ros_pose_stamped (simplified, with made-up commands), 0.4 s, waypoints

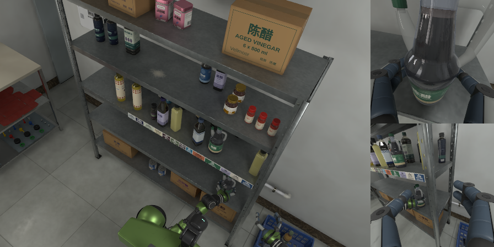R 504 -238 978, 85 53 -9, 53 -85 0, 83, tips 0 -51 146, 12 50 147, -12 50 147. L 720 57 687, 93 16 -35, 17 -99 0, 85, tips 0 50 144, 12 -52 147, -12 -52 147. Base. Camera -371 -145 2442, 59 32 -74, 55 -83 8
right_pose: {position: {x: 0.5038, y: -0.2381, z: 0.9778}, orientation: {x: -0.709, y: -0.203, z: -0.650, w: 0.186}}
right_gripper: {position: 0.0834}
right_thumb: {thumb_x: 0.0000, thumb_y: -0.0506, thumb_z: 0.1459}
right_index: {index_x: 0.0115, index_y: 0.0498, index_z: 0.1471}
right_middle: {middle_x: -0.0115, middle_y: 0.0498, middle_z: 0.1471}
left_pose: {position: {x: 0.7196, y: 0.0574, z: 0.6867}, orientation: {x: -0.818, y: -0.067, z: -0.570, w: 0.049}}
left_gripper: {position: 0.0848}
left_thumb: {thumb_x: 0.0000, thumb_y: 0.0497, thumb_z: 0.1445}
left_index: {index_x: 0.0115, index_y: -0.0520, index_z: 0.1467}
left_middle: {middle_x: -0.0115, middle_y: -0.0524, middle_z: 0.1467}
base: {forward: 0.0000, left: 0.0000, turn_left: 0.000}

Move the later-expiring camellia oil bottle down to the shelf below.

right_pose: {position: {x: 0.5040, y: -0.2381, z: 0.9780}, orientation: {x: -0.709, y: -0.201, z: -0.650, w: 0.185}}
right_gripper: {position: 0.0837}
right_thumb: {thumb_x: 0.0000, thumb_y: -0.0509, thumb_z: 0.1459}
right_index: {index_x: 0.0115, index_y: 0.0502, index_z: 0.1470}
right_middle: {middle_x: -0.0115, middle_y: 0.0502, middle_z: 0.1470}
left_pose: {position: {x: 0.7194, y: 0.0574, z: 0.6865}, orientation: {x: -0.818, y: -0.066, z: -0.569, w: 0.048}}
left_gripper: {position: 0.1051}
left_thumb: {thumb_x: 0.0000, thumb_y: 0.0625, thumb_z: 0.1459}
left_index: {index_x: 0.0115, index_y: -0.0604, index_z: 0.1470}
left_middle: {middle_x: -0.0115, middle_y: -0.0608, middle_z: 0.1469}
base: {forward: 0.0001, left: -0.0004, turn_left: 0.000}
